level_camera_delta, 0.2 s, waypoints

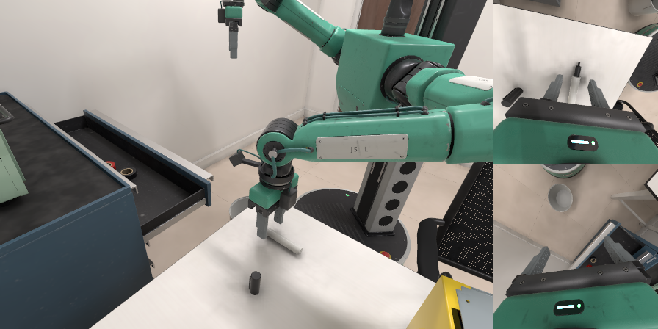R -38 155 913, 0 100 0, 8 0 -100, 110. L 69 435 439, 0 100 0, 65 0 76, 52. Camera 1218, 2 53 84, 100 -4 0

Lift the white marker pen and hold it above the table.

R500500500500500500500 L500517499500500500500
